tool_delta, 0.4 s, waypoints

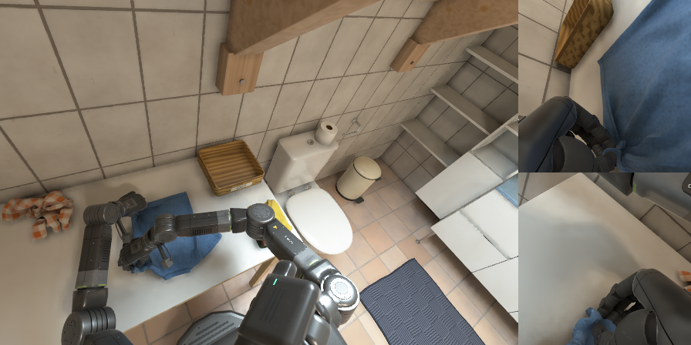R -211 979 302, -4 100 -2, -91 -5 -42, 4, tips 16 41 121, 21 59 124, 4 62 124, -12 60 122, -27 62 109. L -265 964 504, -20 94 28, -69 7 -72, 0, tips 15 -41 123, 20 -56 125, 4 -54 125, -12 -50 122, -27 -52 110. Base. Camera 994, 18 76 62, 97 -23 0

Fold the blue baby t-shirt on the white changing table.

R500499500499500500496t500503500i500496499m500497499r500497500l500497500 L500500500500500500501t501492497i500507498m500501499r500500500l500500500
